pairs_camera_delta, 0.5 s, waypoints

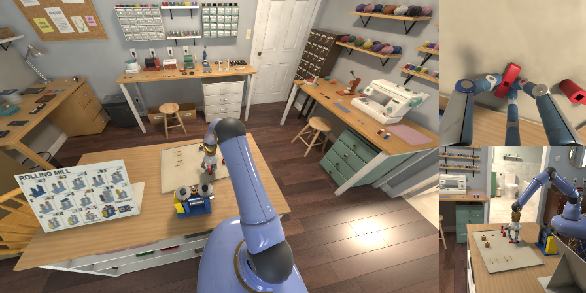R -52 140 933, -1 70 72, 98 -13 13, 12, tips 0 -29 146, 5 3 146, -6 3 146. Base. Camera 784, 0 -70 -72

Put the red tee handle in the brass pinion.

position x=+0 y=+1 z=+1 rotation rx=+0.0 ry=-0.1 rz=+0.0 grip=+8 thumb thumb_x=+0 thumb_y=+24 thumb_z=-11 index index_x=-27 index_y=-15 index_z=-23 middle middle_x=+27 middle_y=-15 middle_z=-23 | base forward=+0 left=+0 turn_left=+0.0
